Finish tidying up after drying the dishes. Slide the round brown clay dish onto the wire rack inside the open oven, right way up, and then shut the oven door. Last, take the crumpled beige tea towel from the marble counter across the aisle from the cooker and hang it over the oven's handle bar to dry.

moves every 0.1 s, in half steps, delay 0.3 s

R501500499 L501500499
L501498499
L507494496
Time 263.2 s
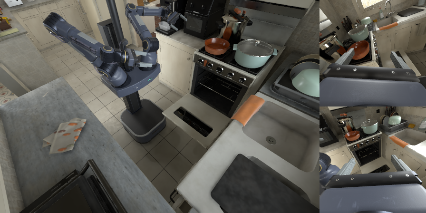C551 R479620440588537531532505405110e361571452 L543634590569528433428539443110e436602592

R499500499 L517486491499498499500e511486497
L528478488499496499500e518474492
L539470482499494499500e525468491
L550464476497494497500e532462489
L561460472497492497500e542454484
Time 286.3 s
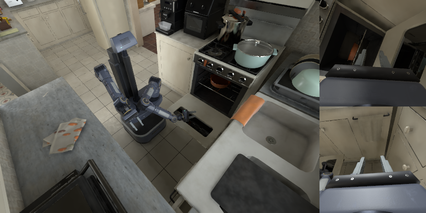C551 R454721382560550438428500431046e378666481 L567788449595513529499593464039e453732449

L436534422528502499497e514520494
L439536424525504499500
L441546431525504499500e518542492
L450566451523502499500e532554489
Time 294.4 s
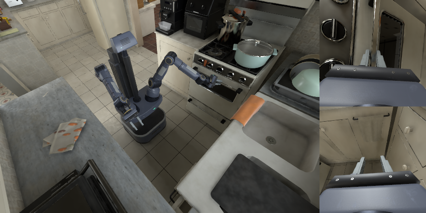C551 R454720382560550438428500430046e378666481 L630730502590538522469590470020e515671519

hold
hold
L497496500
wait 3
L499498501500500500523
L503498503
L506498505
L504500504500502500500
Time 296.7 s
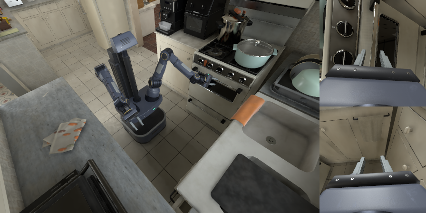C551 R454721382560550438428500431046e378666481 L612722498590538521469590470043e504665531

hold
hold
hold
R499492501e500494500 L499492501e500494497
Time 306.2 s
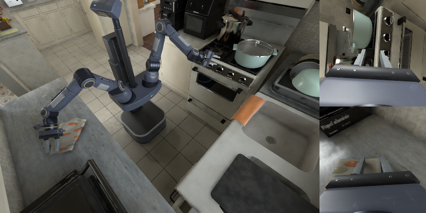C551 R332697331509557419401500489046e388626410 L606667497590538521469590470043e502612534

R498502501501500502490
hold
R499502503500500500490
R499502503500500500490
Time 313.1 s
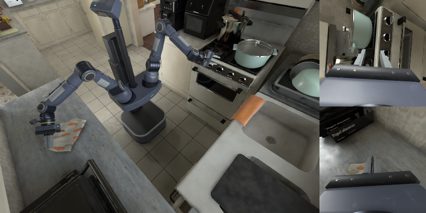C551 R336678333509557419401500489005e389618422 L606667497590538521469590470043e502612534

R520428523499496498500e413492628
R523422528497494499500e437500606 L499498503
R530414538497492502500e471500584
R542414545497490499500
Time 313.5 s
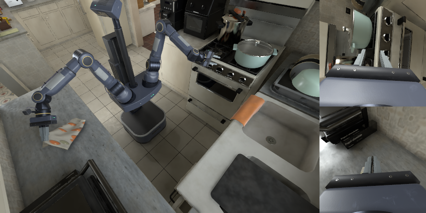C551 R340665336511557419401501487005e377613446 L606667497590538521469590470043e502612533

R546414550497488499500
R550414554496486498500
R553416555496484498500
R558422552497482499500
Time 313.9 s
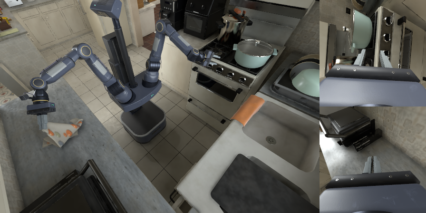C551 R347646345516555418402500481005e373613463 L606667497590538521469590470043e502612533

R566428549497480499500
R576434546496480498500
R588440543496476498500
R595450539497474499500
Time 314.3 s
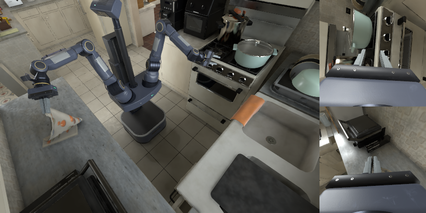C551 R360629356525553419405500470005e373615475 L606667497590538521469590470043e502612533

R600464532499474498500
R608476527499472498500
R612486520499472498500
R611494516499472498500e486504492
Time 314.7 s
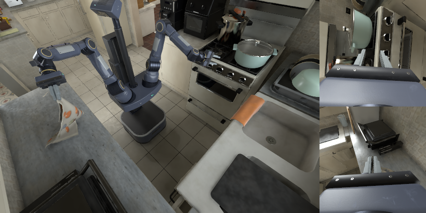C551 R380618364540551423411500454005e373616481 L606667497590538521469590470043e502612533

R612500513500470500500 L495492499496504500500
R614502512500470500500 L486480492490510503500
R612502513500472500500 L476470486482516506505
R611502516499472498500 L468462482477522509500
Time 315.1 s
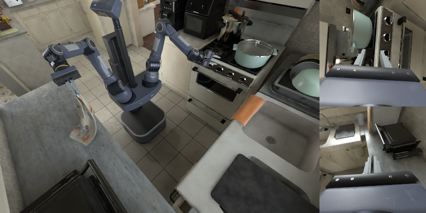C551 R404617368555550433423500436005e371616480 L606667497590538520468590470043e501612535

R610502521501470497500 L466456481476524510508
R609504524502468499500 L466454478476526510500
R608506529500468500500 L466454478475526508510
R607506537499466498500 L465454479475524508500
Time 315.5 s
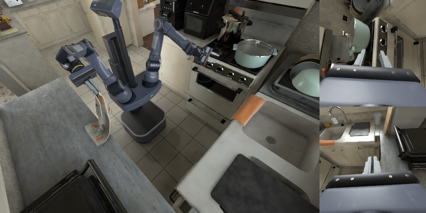C551 R429617371568550446438500422005e370615474 L600659493589545500458582462044e496613549

R604508543499464498500 L463454480476524510500
R602510547500462500500 L463454477475526512500
R595510551500464500500 L463458477477526511505
R592510557500462500500 L461462477478528513500
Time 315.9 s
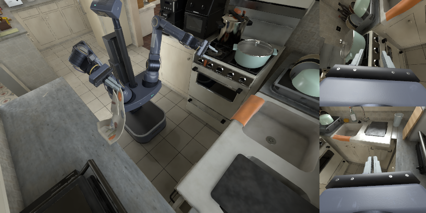C551 R452619379579550465459500409005e371614464 L592649488584549475445572456054e492616562

R583510562499462498500 L460468479481528516500
R577510564499464498500 L458474480484528516500
R574512566500464500500 L457478479487528517500
R573512569502462499500 L456482477489530520500e528522523
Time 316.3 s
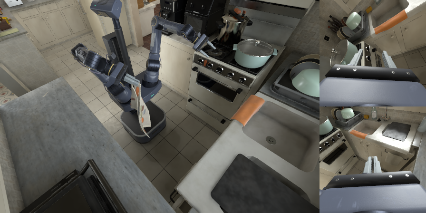C551 R473622391586550488486500401005e373613454 L584641483571551451430558458059e491620571

R571514570502462499500 L456488477492530521500e538526522
R568512569500464500500 L456492480494530522500e543528519
R567512570500464500500 L457494481494530522500e547528512
R566512568499462498500 L457494481494530522500e549528508
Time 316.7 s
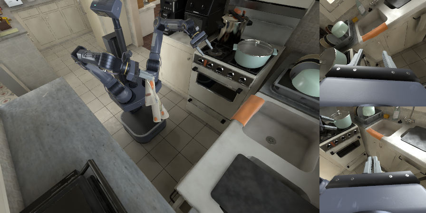C551 R489625405586550512514500401005e378613445 L575637478551554433415544471059e497625576

R566512568499462498500 L457494481496530521500e554528505
R567512570500462500500 L454492481496530521500e558530501
R567514570502464499500 L455494482494528522500e558534496
R565514566502464499500 L455494482494528522500e559536491
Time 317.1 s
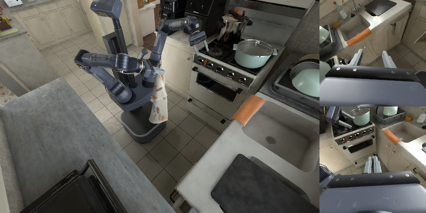C551 R504627420579550535540500408005e388613433 L566636474525558422405528490059e508631578

R563512567500464500500 L456492484496530521500e564536486
R563512567500464500500 L453490483496530521500e565538480
R555510563502466499500 L459492485495526519500e560540479
R547508552501472497500 L465492488496522516500e554538477
